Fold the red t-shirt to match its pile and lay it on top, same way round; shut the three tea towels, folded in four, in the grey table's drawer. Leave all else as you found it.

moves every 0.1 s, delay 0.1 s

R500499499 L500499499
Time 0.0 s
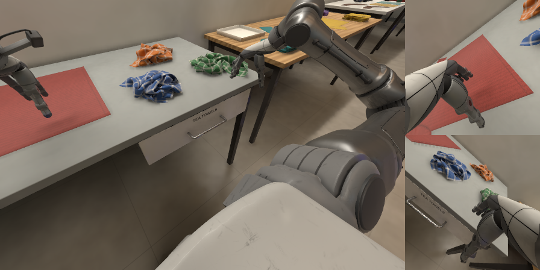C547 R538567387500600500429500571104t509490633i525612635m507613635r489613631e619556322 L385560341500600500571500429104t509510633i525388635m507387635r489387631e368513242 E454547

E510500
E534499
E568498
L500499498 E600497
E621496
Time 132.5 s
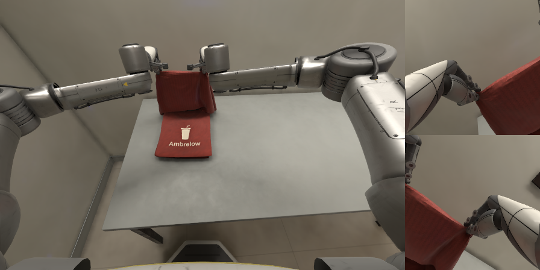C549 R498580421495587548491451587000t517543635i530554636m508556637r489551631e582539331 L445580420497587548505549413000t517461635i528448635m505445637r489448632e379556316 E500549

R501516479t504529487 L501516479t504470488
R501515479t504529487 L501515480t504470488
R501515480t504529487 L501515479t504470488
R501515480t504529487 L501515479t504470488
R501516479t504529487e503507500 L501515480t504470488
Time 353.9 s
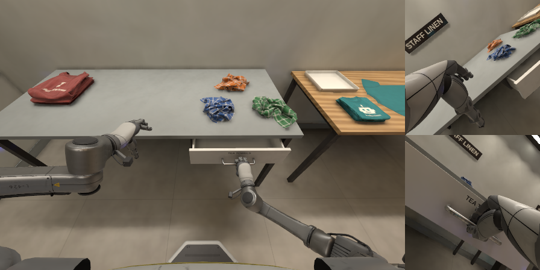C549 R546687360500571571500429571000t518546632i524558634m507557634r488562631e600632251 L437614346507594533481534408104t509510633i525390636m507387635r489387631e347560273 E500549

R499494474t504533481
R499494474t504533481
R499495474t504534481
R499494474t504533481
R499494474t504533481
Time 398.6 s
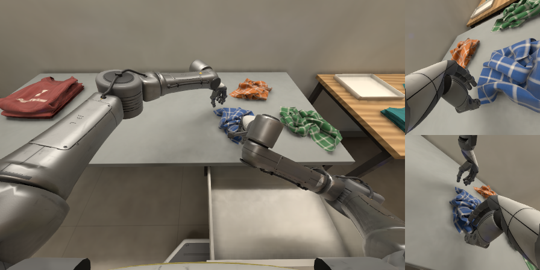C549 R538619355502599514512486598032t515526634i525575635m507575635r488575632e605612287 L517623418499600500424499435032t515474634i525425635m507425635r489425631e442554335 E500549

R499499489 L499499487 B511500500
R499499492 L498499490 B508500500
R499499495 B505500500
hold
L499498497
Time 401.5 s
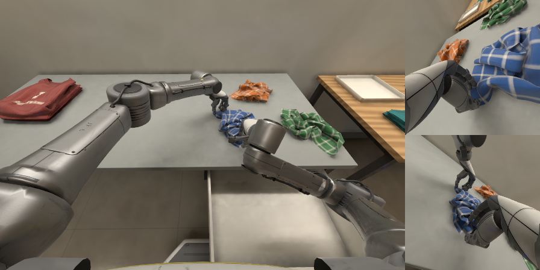C549 R538619351502599514511486598032t515526634i525575635m507575635r488575632e606613286 L519634414498600498415498448032t515474634i525425635m507425635r489425631e446561335 E500549

L498500498
L499500498
L499500498
L499500498
L499501498
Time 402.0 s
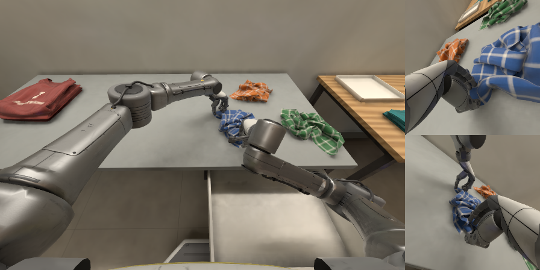C549 R538619351502599514511486598032t515526634i525575635m507575635r488575632e606613286 L519634414498600499415498448032t515474634i525425635m507426635r489425631e447562335 E500549

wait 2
Lt500498500i500500501m500501501r500501500
L498500497t501495500i500504500m500504500r500504500
L497501496501500501500i500504500m500504500
R499499499 L496501496t501495500i500505500m500505500r500504500
L496500497t501496500i500504500m500504500r500504500
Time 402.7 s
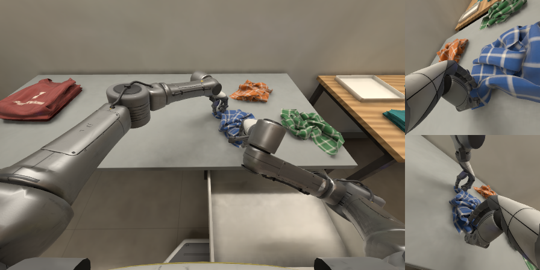C549 R538619351502599514511486598032t515526634i525575635m507575635r488575632e606613286 L519634414498600500415498448022t515469634i525430635m507431635r489429631e445562335 E500549

L496500497t501496500i500504500m500504500r500504500
L496501497t501496500i500505500m500505500r500504500
L496501497t501496500i500504500r500504500
L497501496t501496500i500504500m500505500r500504500
L497502496t501496500i500504500m500505500r500504500
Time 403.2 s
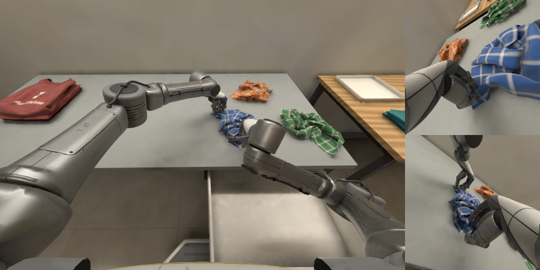C549 R538619351502599514511486598032t515526634i525575635m507575635r488575632e606613286 L518634413498600500415498448009t516463634i525437635m507437635r489436631e443562335 E500549

L496502497t501496500i500504500m500505500r500504500
L496501497t501496500i500504500m500505500r500504500
L496502497t501496500i500504500m500505500r500504500
Lt501496500i500504500m500505500r500504500
L498501497t501496500i500504500m500505500r500504500
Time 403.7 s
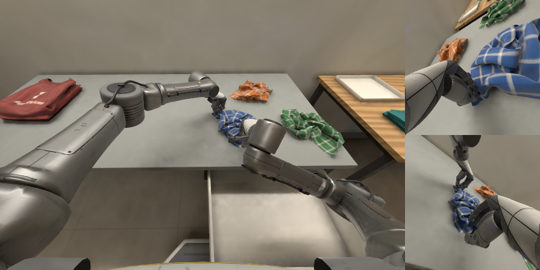C549 R538619351502599514511486598032t515526634i525575635m507575635r488575632e606613286 L517634413498600500415498448000t517458635i525443635m507445635r489442631e441561335 E500549

L498501498t501494500i500505500r500505500
Lt500498500i499505499r500505500
Lt502487496i498507498m499504498r500504500
Lt503477491i497512495m499508496
Lt504469487i496516493m499510495
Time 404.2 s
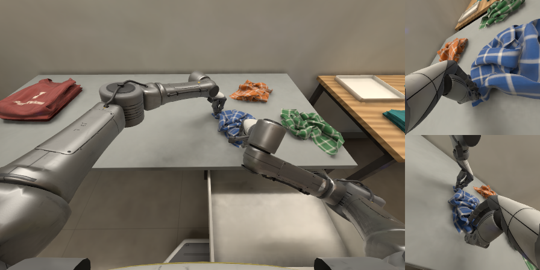C549 R538619351502599514511486598032t515526634i525575635m507575635r488575632e606613286 L517634413498600500415498448000t517458636i525445636m506447636r489448631e441561335 E500549

Lt504470487
Lt503472488
Lt503474488
Lt503474488i491514494
L499499498t503474488
L498496498t503474488i493516493
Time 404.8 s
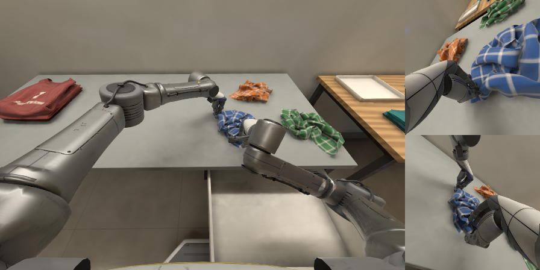C549 R538619351502599514511486598032t515526634i525575635m507575635r488575632e606613286 L516634413498600499415498448000t518452634i525441637m506452634r489449631e441561336 E500549

L498492498t503475489i495521492
L498486499t503476489
L498482498t502478490i491517493
L497482498500499499500t501485492
L497484498t501485492m500502499
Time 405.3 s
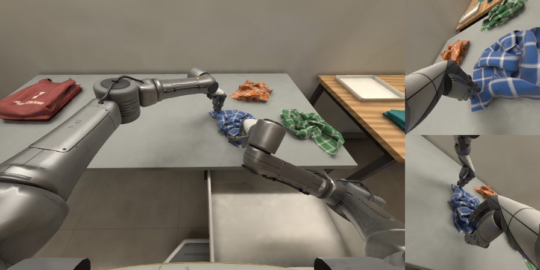C549 R538619351502599514511486598032t515526634i525575635m507575635r488575632e606613286 L516628413498600499415498447000t520443631i526444636m506454632r489449631e438558336 E500549

L497487499t501484492i495518493
L498491498t501484492
Lt498509502i500505498m500490503r500496500
hold
Lt499505501i504506498
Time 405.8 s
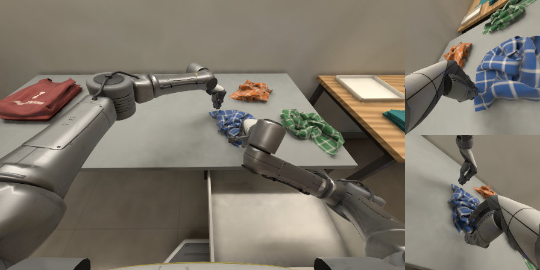C549 R538619351502599514511486598032t515526634i525575635m507575635r488575632e606613286 L515624412499600499415498447000t519450633i525440637m506452632r489446631e436556336 E500549

Lt501490496i498513495m500498501
Lt501490496m500498501
Lt500501499i499504498m500492503r500494501
Lt497518501i501490500m500485502r500484501
Lt495529502i501486499m500475503r500480500
Lt496526502i500481500m500481502r500487499
